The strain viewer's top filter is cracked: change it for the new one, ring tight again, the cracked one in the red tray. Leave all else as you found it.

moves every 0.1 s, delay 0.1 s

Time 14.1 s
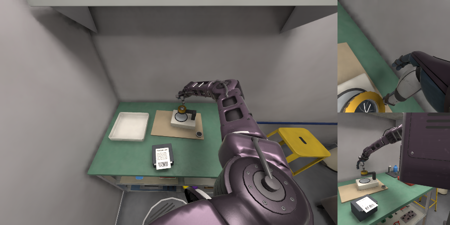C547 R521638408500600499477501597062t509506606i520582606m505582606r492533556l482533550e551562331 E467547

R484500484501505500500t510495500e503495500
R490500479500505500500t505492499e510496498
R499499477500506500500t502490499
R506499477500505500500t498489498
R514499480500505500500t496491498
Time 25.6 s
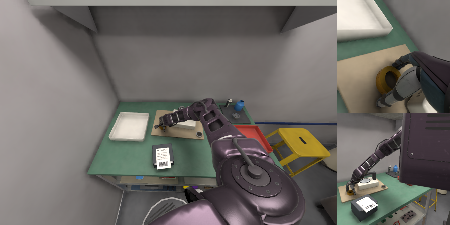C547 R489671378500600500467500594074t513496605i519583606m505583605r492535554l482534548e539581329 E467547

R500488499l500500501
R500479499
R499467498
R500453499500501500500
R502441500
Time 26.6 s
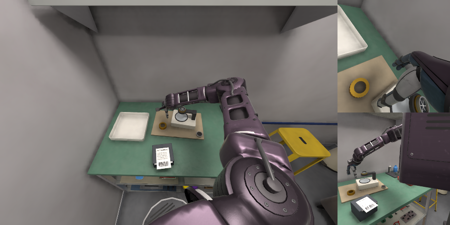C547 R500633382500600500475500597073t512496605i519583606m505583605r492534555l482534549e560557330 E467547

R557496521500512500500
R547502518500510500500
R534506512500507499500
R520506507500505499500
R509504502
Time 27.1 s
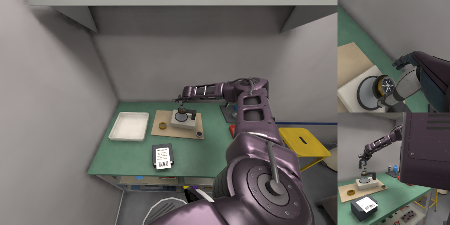C547 R523633391500600500491500600073t512496605i519583606m505583605r492534555l482534549e568557326 E467547

hold
R500499499
hold
hold
Re498495501
hold
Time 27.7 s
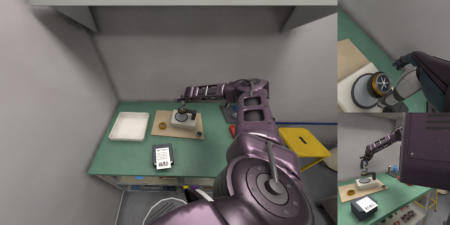C547 R525634392500600500493500600073t512496605i519583606m505583605r492534555l482534549e568557326 E467547

Rt500501500i500499500m500498500l501499501e496493503
R499507498t500511500i500490500m500488500
R498516499i500490500
R499518499t500510500i501491500m500488500
R499511499t500509500i501491500m500488500
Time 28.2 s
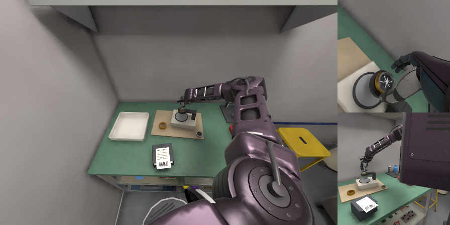C547 R525638392500600500493500600052t513507605i520573606m505570606r492534555l482533550e565557327 E467547

R499503499t500510500i500490500m500488500
Rt500509500i500490500m500487500
R500498498t500497499i500486499m500500499
R500496498t500504499i500497499m500495498l500500499
R500492498t501515497i499496498m500491496r500500498l500500498
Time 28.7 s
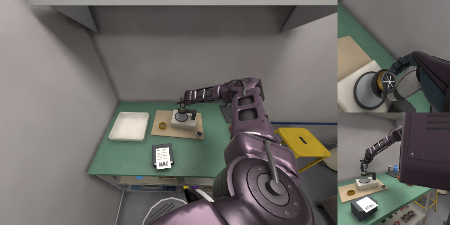C547 R525639392500600500493500600039t512510605i521561606m505563606r492534555l482533550e565557327 E467547

R500487497t502523496i498494498m500490497
R506481495500501500500t502517497i499495499m500493498r500500497l501500498
R516475493500503500500t501516498i499494499l501500498
R533477487500506500500t501515498r500500498
R549484480500510500500t501516498i499493499m500492498r500500498l500500498
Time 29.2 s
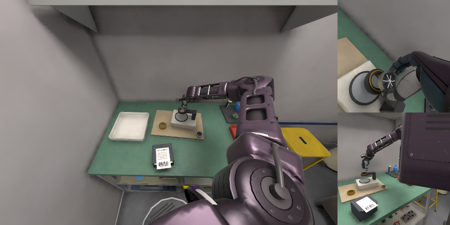C547 R531630389500600500497500600037t513512604i520563605m505562605r492534552l483533547e574554323 E467547

R560492476500512500500t501518496i499492498m500491497r500500498l500500498
R562496475500512500500t501521496i499491498m500490497r500500498
R562498475500512500500t501522495i499490498m500489497r500500498l500501498
R562500475500512500500r500501498
R561500476500512500500
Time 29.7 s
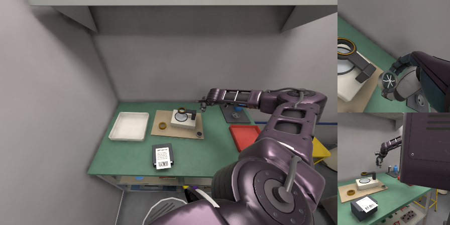C547 R562628378500600500518500598036t513513604i521563605m505562605r492534549l482534544e594556304 E467547

R561500476500512500500i498490498l500501499
R561500476500512500500
R561500476500512499500r499501499e517505463
R562499476499512499500e514506465
R561500476499512500500
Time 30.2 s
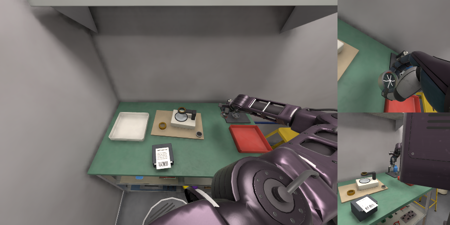C547 R593628366500600500538500593036t513513604i520563605m505562605r491535548l482535543e604559285 E467547

R561502476500512500500
R560505476500512499500
R556517478500511499500e503504487
R549531481500510500500e500511499
R533532488500507500500
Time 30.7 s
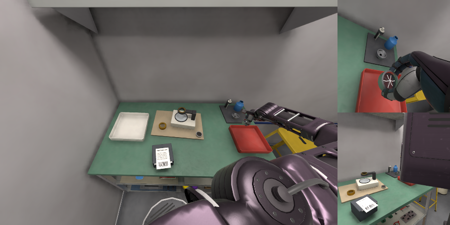C547 R624637355499600500556501583036t513513604i520563605m505562605r491535547l482535543e607560276 E467547

R516523494
R504516498
R500514499500501499500
R500514499
R501514499e497510508
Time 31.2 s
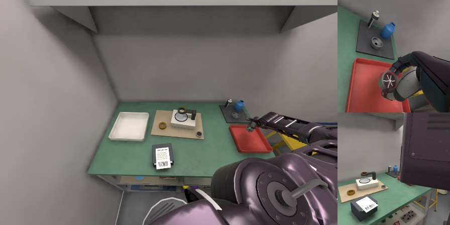C547 R628644354500600500558500581036t513513604i520563605m505562605r491535547l482535543e606562279 E467547

R503512500501501499500e497516500
R504510499e496538486
R501518498e490554482
R497531498e481563488
R496530500e480549498
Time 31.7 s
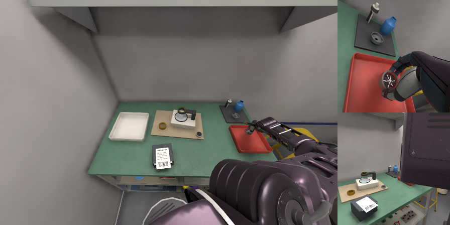C547 R629656353500600500559499581036t513513604i520563605m505562605r491535547l482535543e601582274 E467547

R496516501500500501500e488525501
hold
R498499500500500500500
hold
R499499500
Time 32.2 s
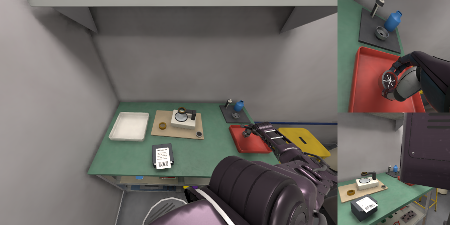C547 R628659353500600500559500581036t513513604i520563605m505562605r491535547l482535543e598588274 E467547

R499499497
R499503484
R498510472
R499522474e496513483
R499532486e486524498
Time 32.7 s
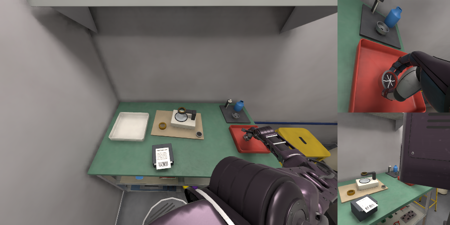C547 R629663345500600500559500581036t513513604i520563605m505562605r491535547l482535543e599590268 E467547

R498531496e482526507
R498523500e484520508
R498511500e491511505
hold
hold
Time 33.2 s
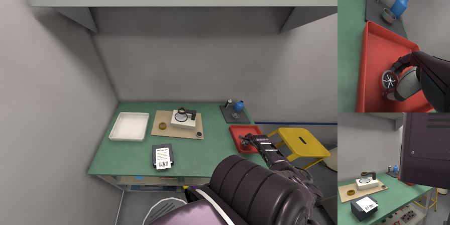C547 R629673344500600500559500581036t513513604i520563605m505562605r491535547l482535543e593599269 E467547

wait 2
Rt500511498i499495499m500494498
Rt500501500i500500501m500499500
Rt500498500i500502500m500502500
Rt500496500i500504500m500504500
Rt500491500i500510500m500512500r500500501l500500501
Rt500483500i500518500m500520500r500500503l500499503
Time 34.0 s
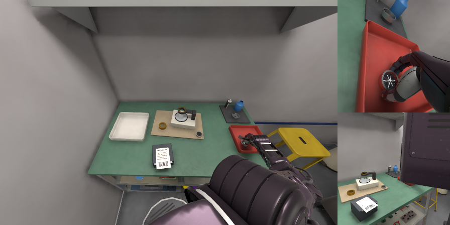C547 R629673344500600500559500581047t512508604i520568606m505568606r491535548l482535543e593599269 E467547

Rt500488500i500514500m500515500r500499503
Rr500499505l501499504
Rl501499503
Rr500500504l501499503
Rr500500502
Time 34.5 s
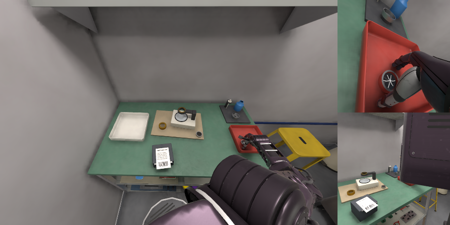C547 R629673344500600500559500581074t512496604i520582606m505583606r491534554l482533549e593599269 E467547

hold
R499498500r500500501l500500501
R499495500
R498490500
R498486500
R498477500
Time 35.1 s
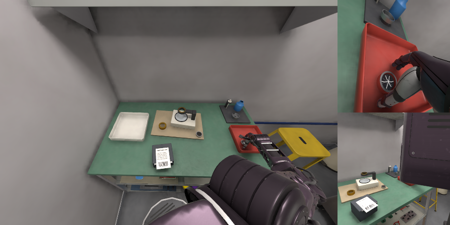C547 R629670344500600500559500581074t512496604i520582606m505583606r491534555l482532550e594597268 E467547

R497466500
R491455501e513483485
R481448503e511483485
R470445506e509484489
R460445509e508485495
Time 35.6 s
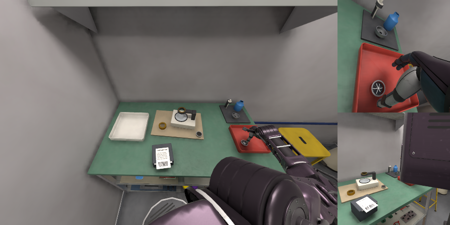C547 R622648346500600501559500581074t512496604i520582606m505583606r491534555l482532550e600589261 E467547

R454451510
R450456511e510478511
R446464513e512468521
R440474514499499500500e512459532
R437490514e507457543
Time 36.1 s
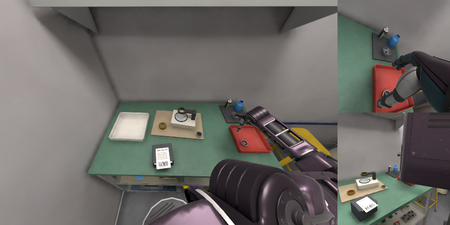C547 R598628351501600501559499581074t512496604i520582606m505583606r491534555l482532550e605576267 E467547

R435506514e499457555
R440521514e489459564
R444533513e477463572
R449542511
R452546510
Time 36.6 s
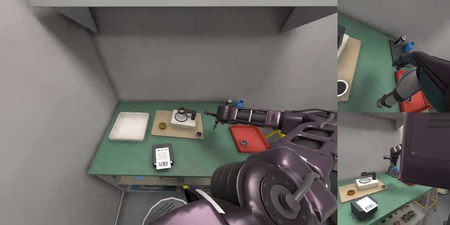C547 R569639357501600500558500581074t512496604i520582606m505583606r491534555l482532550e597558300 E467547

R459547509e452506556
R467548507e461526536
R478546502500500501500e470531522
R490537499
R497523500
